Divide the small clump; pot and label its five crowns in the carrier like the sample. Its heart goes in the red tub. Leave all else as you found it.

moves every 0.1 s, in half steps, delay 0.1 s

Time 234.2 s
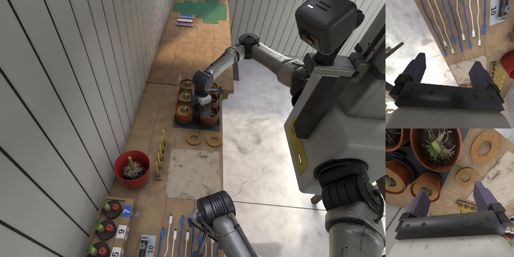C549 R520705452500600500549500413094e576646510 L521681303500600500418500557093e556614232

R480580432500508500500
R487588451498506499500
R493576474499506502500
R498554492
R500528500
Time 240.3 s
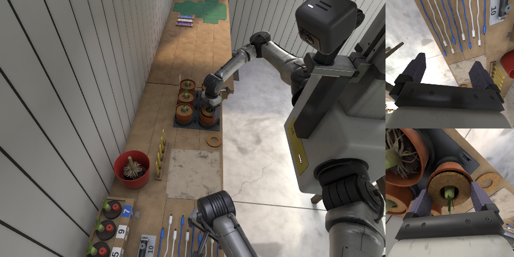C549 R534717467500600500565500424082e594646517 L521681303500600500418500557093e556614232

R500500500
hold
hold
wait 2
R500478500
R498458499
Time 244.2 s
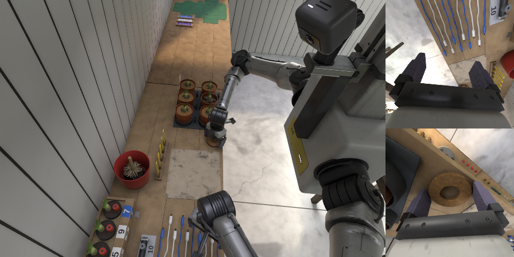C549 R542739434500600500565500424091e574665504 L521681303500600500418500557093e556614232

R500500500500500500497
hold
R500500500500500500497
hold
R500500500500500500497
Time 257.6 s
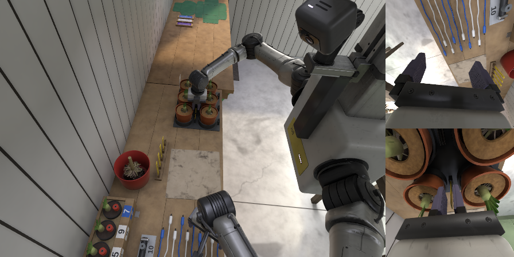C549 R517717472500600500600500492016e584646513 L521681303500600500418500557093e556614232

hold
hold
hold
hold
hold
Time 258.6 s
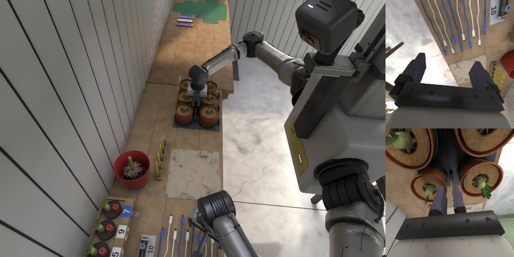C549 R515707470500600500600500492016e584644514 L521681303500600500418500557093e556614232

R447454421e426490467
R440468413e411498453
R438474413e411502446
R437482410e413506440
R437488410e417500438
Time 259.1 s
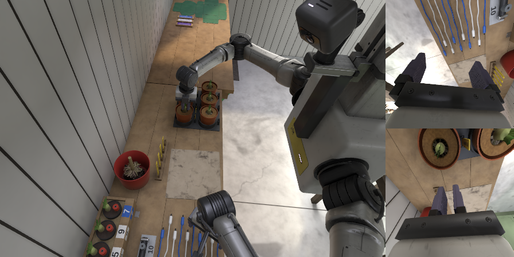C549 R501697450500600500600500492016e565643504 L521681303500600500418500557093e556614232

R435494409
R435498409
R437504408
R439512411
R441526415
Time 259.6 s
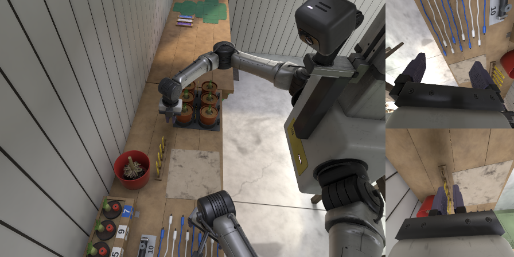C549 R485696426501600500600499492016e544644486 L521681303500600500418500557093e556614232

R449538425
R467546452
R486544478
R497530498
hold
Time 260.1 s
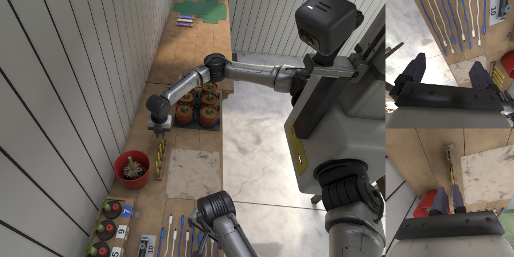C549 R475706413501600500600499492016e534650469 L521681303500600500418500557093e556614232

hold
hold
hold
R504516501e502500501
R508532503
R508542503
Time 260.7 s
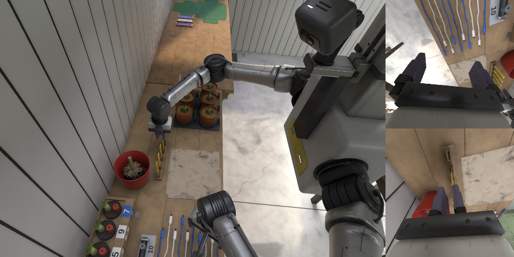C549 R476708413500600500600500492016e534651469 L521681303500600500418500557093e556614232

R504540501
R503524499
hold
R500500500
R500500500500500500484
hold
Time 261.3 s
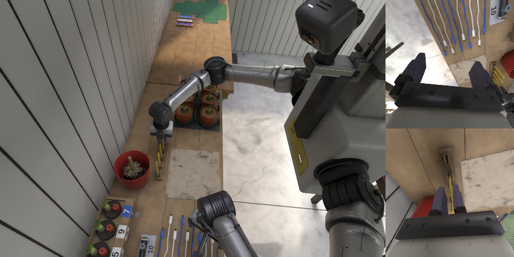C549 R477715414500600500600500492016e535654469 L521681303500600500418500557093e556614232

hold
hold
hold
hold
hold
hold
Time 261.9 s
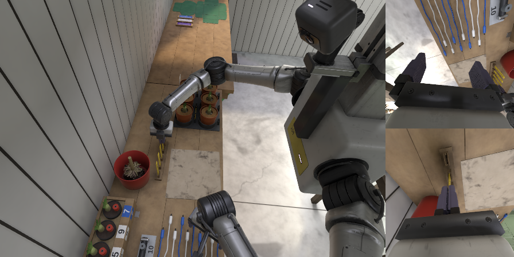C549 R477715413500600500600500492001e535654469 L521681303500600500418500557093e556614232

R500478500
R502456501
R511444509
R526448519
R551454539
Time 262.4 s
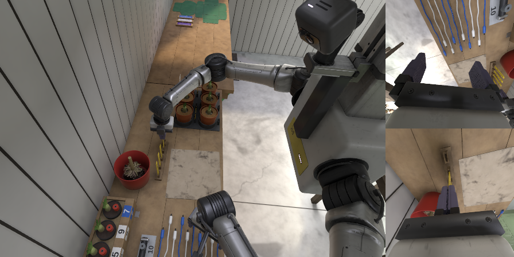C549 R478706415500600500600500492001e535651471 L521681303500600500418500557093e556614232

R574458554
R588462563e561474589
R591464565e568474586
R593468566e572478579
R593472566e581482577
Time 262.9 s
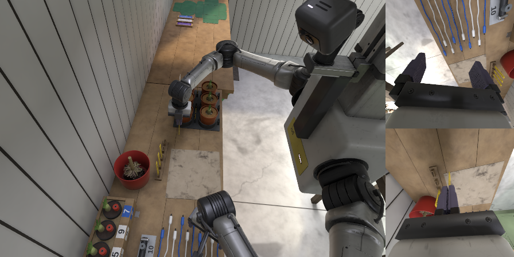C549 R498696429500600500600500492001e548645490 L521681303500600500418500557093e556614232

R594476567e585484571
R594476567e592482568
R594478567e596480561
R594482567
R596486569
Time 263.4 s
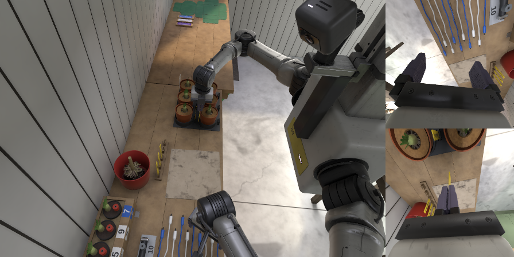C549 R522690446500600500600500492001e571640508 L521681303500600500418500557093e556614232

R596490569
R596500569
R589510564
R569530548
R542548530
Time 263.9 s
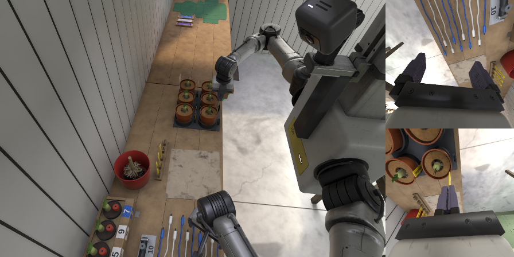C549 R546689463500600500600500492001e602636519 L521681303500600500418500557093e556614232

R518560512
R505564503
R500558500
R500548500
R500528500
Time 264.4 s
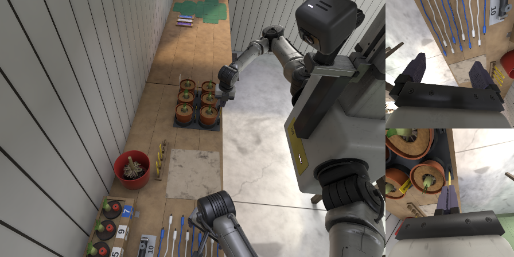C549 R550704465500600500600500492001e608638520 L521681303500600500418500557093e556614232

hold
hold
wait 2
R499512502
R501526503
R502534501
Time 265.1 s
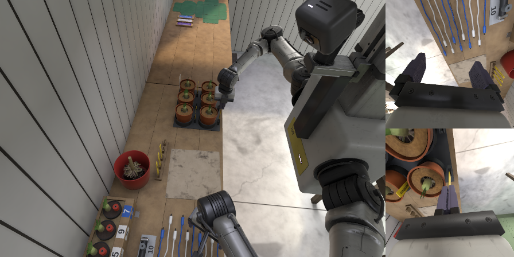C549 R550707465500600500600500492001e607639519 L521681303500600500418500557093e556614232

R500534500
R500532500
R501530503500500500515
R499518502
R499508502
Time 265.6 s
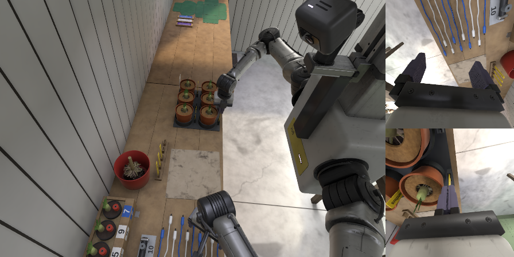C549 R550716465500600499600500493001e605642519 L521681303500600500418500557093e556614232

hold
hold
hold
hold
hold
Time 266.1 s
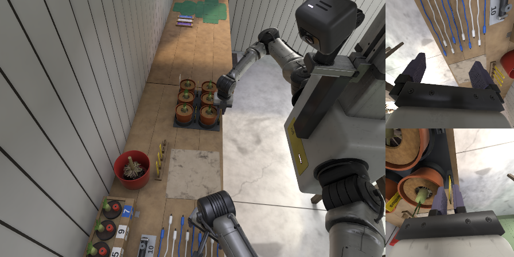C549 R550717466500600500600500492016e605642519 L521681303500600500418500557093e556614232

R500478500
R499458497
R497452479
R490460457
R465468434e423510485
